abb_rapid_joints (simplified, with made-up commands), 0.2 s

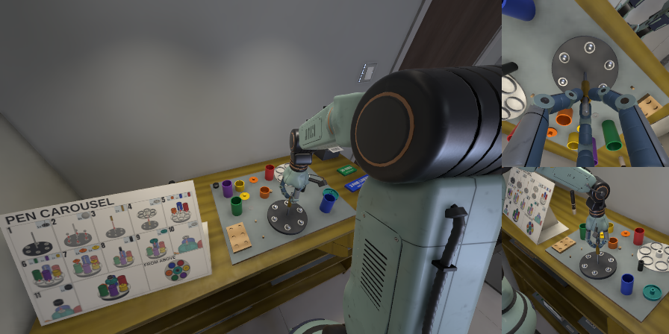R joints 19 11 111 3 53 -119, 399 -139 144, -1 0 -100, -15 99 0, 11, tips 0 -12 147, 11 7 147, -13 7 146. Torso joints 293. Base. Camera 51 177 649, 72 -30 -62, -38 -93 0
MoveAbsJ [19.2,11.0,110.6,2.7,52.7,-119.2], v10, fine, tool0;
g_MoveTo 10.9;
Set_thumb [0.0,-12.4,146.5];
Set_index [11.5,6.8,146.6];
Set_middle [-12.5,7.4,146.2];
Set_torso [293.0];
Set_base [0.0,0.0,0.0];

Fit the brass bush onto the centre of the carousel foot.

MoveAbsJ [19.1,13.4,112.8,2.9,47.9,-119.3], v150, fine, tool0;
g_MoveTo 0.0;
Set_thumb [0.0,-4.3,142.5];
Set_index [0.5,0.2,140.2];
Set_middle [-1.6,1.5,140.2];
Set_base [-0.1,0.1,0.0];
